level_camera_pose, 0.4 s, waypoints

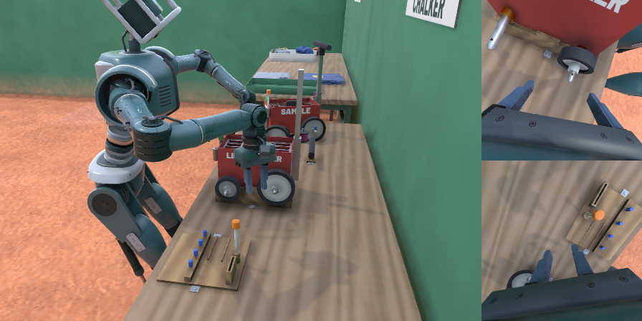R 47 517 1050, 6 100 -6, -87 2 -50, 38. L 25 602 1609, -1 89 -46, -100 0 2, 103. Base. Camera 1459, 0 38 92, 100 0 0
R512629513506600494413502450038 L506650652499589454400500502103 B500500500

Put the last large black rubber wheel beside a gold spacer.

R512629512 L518639670514595472411500455061
